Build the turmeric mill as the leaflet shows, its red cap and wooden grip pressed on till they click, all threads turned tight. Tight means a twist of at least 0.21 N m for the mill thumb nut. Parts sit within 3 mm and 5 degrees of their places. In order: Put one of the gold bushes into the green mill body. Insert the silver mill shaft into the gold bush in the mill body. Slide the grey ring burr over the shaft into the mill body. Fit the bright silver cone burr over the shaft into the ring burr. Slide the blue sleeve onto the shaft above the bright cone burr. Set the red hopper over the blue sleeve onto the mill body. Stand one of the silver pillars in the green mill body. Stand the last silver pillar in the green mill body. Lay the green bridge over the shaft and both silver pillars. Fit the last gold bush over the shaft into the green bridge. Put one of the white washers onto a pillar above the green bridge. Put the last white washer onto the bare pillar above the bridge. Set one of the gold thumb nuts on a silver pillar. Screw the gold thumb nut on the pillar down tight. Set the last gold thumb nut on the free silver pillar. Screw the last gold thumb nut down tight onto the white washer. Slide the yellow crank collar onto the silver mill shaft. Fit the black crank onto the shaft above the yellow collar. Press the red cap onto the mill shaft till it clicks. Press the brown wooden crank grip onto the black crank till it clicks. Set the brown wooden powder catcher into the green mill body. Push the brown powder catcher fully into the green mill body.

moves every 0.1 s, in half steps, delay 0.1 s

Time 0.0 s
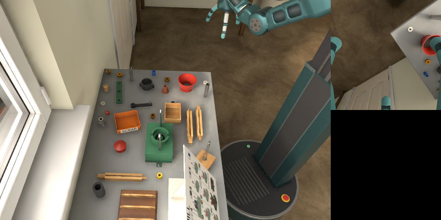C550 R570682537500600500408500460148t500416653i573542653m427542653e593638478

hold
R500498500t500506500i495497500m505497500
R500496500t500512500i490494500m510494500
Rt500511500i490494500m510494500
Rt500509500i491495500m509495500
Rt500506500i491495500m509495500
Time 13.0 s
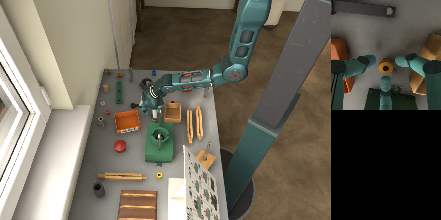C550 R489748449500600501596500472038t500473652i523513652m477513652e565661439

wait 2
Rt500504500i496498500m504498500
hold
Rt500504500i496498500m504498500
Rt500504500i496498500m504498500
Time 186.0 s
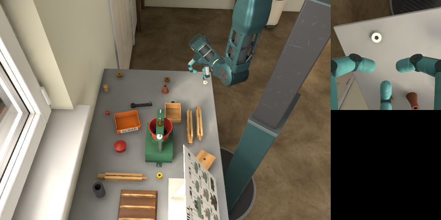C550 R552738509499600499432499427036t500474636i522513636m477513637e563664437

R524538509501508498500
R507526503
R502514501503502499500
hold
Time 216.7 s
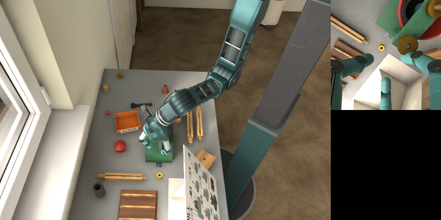C550 R493706381499600501600501509045t500469653i525515652m473516652e554663430

R484502554
R521500549i502501501
R543498526i504502501
R547498504
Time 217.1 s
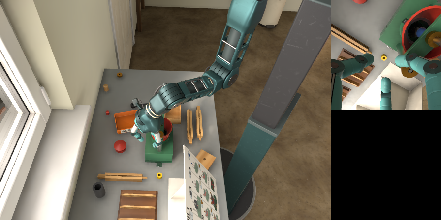C550 R491706391500600500600500509043t500469653i523513651m473516652e558664435

R544502481i503502501
R531502475
R513502501
R498504532i496498499
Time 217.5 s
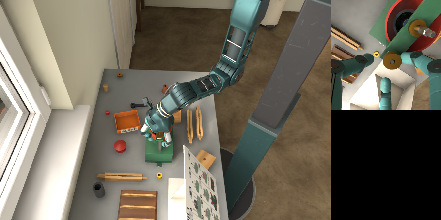C550 R499707389500600501600500510049t500469653i531518654m473516652e561664437

R495502535i496498499
Ri498499499
hold
hold
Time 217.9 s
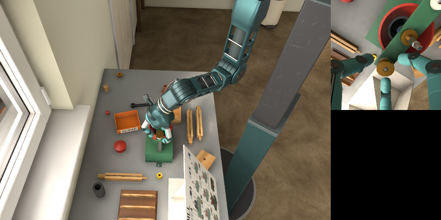C550 R498707394500600500600500509046t500469653i527515652m473516652e563664439

Ri501500500
hold
R496498494
R489496482
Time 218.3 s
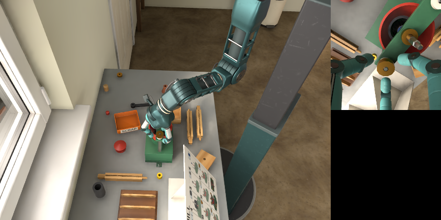C550 R498707394500600501600500509046t500469653i527516652m473516652e562664439

R494496471
R509498467
R513500462i498499500
R506502454i495497499
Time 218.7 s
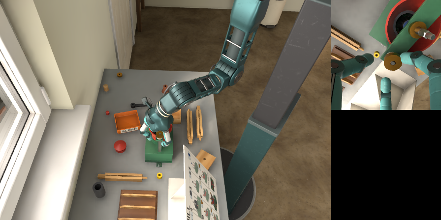C550 R498706390500600501600500509049t500469653i531518653m473516652e560664436

R505502469i493496499
R518500504i491495498
R514502542i492496498
R490504559i498499499
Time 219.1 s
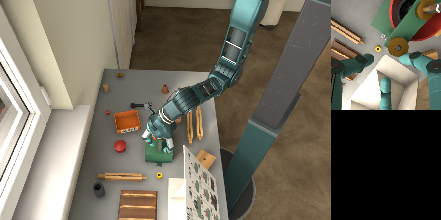C550 R501707386500600501600500509045t500469653i526515652m473516652e561664437

R477502551i501501500
R483500527
Ri502501501
hold
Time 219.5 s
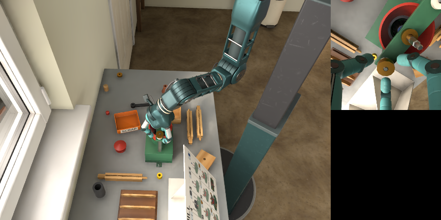C550 R498707394500600500600500509045t500469653i526515652m473516652e563664439

hold
hold
Rt500503500i497498500m502499500
Rt500505500i495497500m504498500
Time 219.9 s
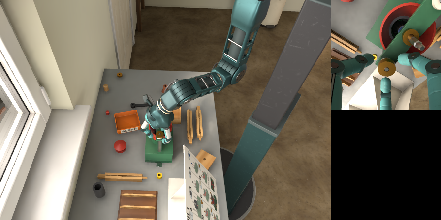C550 R498707394500600501600500509046t500469653i527516653m473516652e563664439

Rt500505500
Rt500505500i495497500m504498500
Rt500505500i495497500m504498500
Rt500505500i495497500m504498500
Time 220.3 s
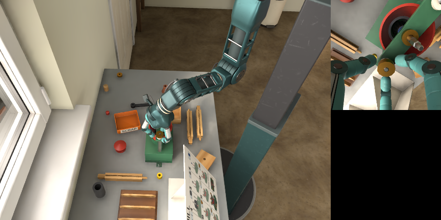C550 R498707394500600501600500509034t500475653i521512653m477513652e563664439

Rt500505500i495497500m504498500
Rt500505500i500500499m504498500
Rt500500499i500500499m504498500
Rt500502499i497498499m501500500
